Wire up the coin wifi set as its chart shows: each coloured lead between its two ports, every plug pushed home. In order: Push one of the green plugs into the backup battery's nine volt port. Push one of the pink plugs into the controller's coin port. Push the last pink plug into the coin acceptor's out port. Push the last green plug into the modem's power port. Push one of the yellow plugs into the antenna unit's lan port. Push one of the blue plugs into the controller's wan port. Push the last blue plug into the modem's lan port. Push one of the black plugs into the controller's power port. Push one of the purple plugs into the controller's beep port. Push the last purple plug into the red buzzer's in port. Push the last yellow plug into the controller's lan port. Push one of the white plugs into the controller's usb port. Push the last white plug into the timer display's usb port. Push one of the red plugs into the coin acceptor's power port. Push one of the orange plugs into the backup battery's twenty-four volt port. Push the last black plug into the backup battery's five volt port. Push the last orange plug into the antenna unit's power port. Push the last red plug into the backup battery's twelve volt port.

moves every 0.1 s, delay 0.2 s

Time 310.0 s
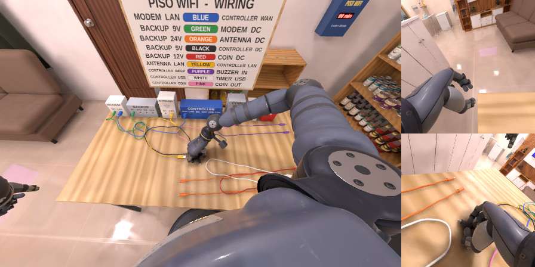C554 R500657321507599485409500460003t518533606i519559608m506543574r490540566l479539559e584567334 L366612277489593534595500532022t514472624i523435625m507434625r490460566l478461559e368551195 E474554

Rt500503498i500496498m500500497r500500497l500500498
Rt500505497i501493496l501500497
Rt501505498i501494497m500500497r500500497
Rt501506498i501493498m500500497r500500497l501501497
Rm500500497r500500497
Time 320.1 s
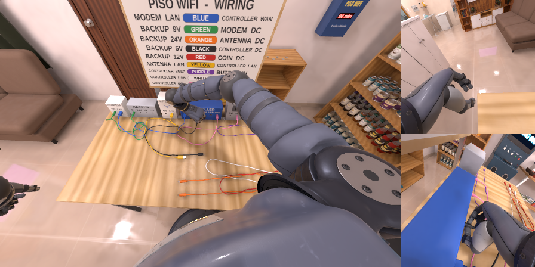C554 R500648382503599516598500482001t518534606i518556608m507545562r489543556l478542551e530563339 L366612277489593534595500532022t514472624i523435625m507434625r490460566l478461559e368551195 E474554

Rt500506498
Rt501507497i502493496
Rt501509496i502491495
Ri502490495
R499499503
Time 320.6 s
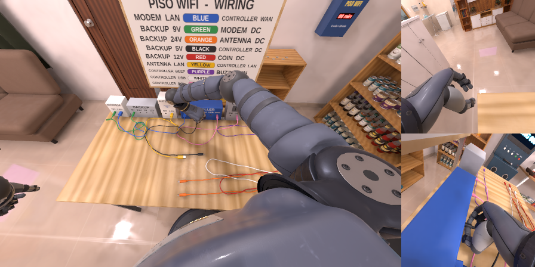C554 R500648382503599516598500482001t517535606i519556608m507545562r489543556l478542551e530563339 L366612277489593534595500532022t514472624i523435625m507434625r490460566l478461559e368551195 E474554

R499498505t501509496
R499498506t502511495i501489494
R499499507t502513493i501487492
R499500508t503514492i503486491
R499501509t503516491i503484489
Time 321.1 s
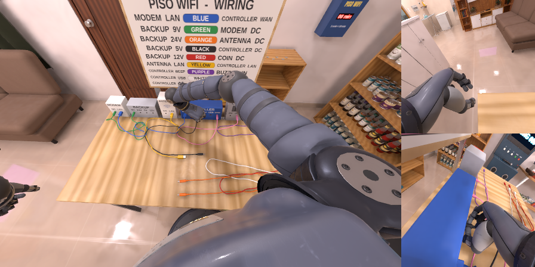C554 R500647384503599516598500482000t516535606i519556608m507545562r489543556l478542551e529563340 L366612277489593534595500532022t514472624i523435625m507434625r490460566l478461559e368551196 E474554

R500501508t505518490i503482488
R501501508t505520488i504481486
hold
Ri504480486
R501500504
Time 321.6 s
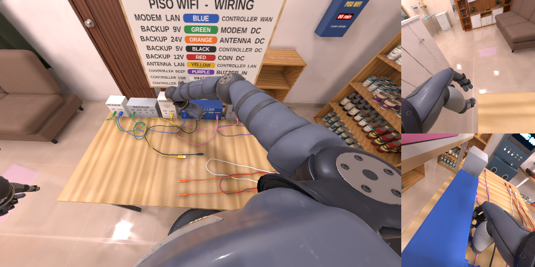C554 R500647386503599516598500482000t515536606i519556609m507545562r489543556l478542551e528564339 L366612277489593534595500532022t514472624i523435625m507434625r490460566l478461559e368551196 E474554

hold
hold
R500500504t505521487i504479485
R499500505
R498500506
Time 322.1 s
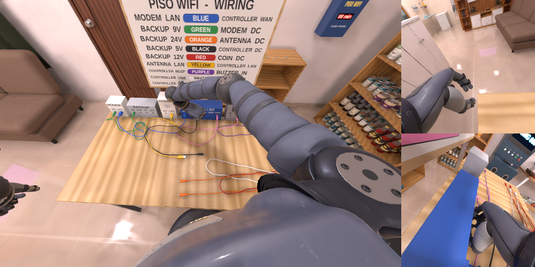C554 R500647386503599516598500482000t515535606i519556609m507545562r489543556l478542551e528564339 L366612277489593534595500532022t514472624i523435625m507434625r490460566l478461559e368551196 E474554

R498500506
R498501506
R500501506
R502501505
R503500504t506522486i505478483
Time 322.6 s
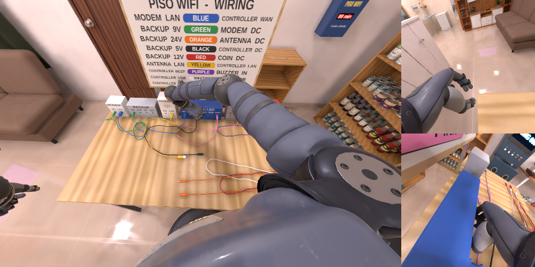C554 R499647387503599516598500482000t514536607i519556610m507545562r489543556l478542551e526565338 L366612277489593534595500532022t514472624i523435625m507434625r490460566l478461559e369551196 E474554

Rt505517490i503484489
hold
hold
Rt506518488i504483487
Rt505518489i503484487
R502501502t505516490i503486489
